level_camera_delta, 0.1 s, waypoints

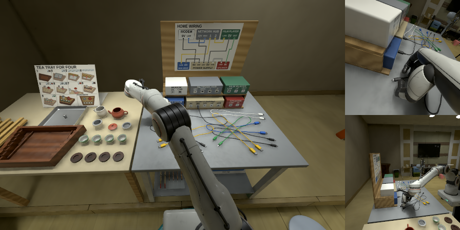R -69 628 726, 3 95 30, 100 0 -9, 12, tips 24 43 155, 25 91 157, 9 62 105, -14 57 94, -30 55 84. Base. Head -2 42. Camera 651, 0 67 74, 100 0 0

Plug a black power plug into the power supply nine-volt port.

R500520506501500500499t501501500i500500500m500500499r500500499l500500500 B500500500 E496499
